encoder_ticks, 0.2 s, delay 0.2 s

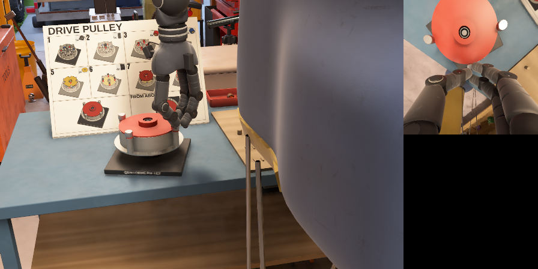R joints 114 -8 -128 114 -45 7 -95, 536 172 119, 0 -1 -100, 52 -86 1, 0, tips 0 -8 175, 15 11 177, -15 7 177. Torso joints 850. Camera -428 410 534, 87 -26 -42, -30 -95 -2
3340,1959,596,3342,1537,2127,970,0,0,-8,175,15,11,177,-15,7,177,850

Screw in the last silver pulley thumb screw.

3289,1985,650,3334,1458,2104,1476,0,0,-3,173,15,4,175,-15,3,175,850
